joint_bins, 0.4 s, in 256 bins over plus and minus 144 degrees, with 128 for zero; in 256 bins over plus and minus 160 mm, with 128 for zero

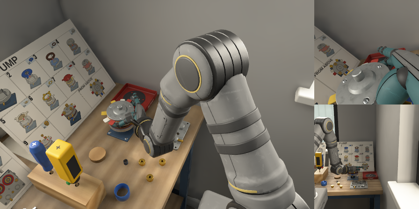R joints 35 35 7 130 9 -59 73, 501 -233 84, 94 5 -33, 4 -100 -3, 81, tips -2 -8 99, 22 120 82, 2 87 105. Torso joints 573. Base. Camera 143 204 638, 33 -64 -69, -90 -43 -3

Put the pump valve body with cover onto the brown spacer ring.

128 129 128 128 128 128 128 255 128 128 128 128 128 128 128 128 128 128 128 128 128
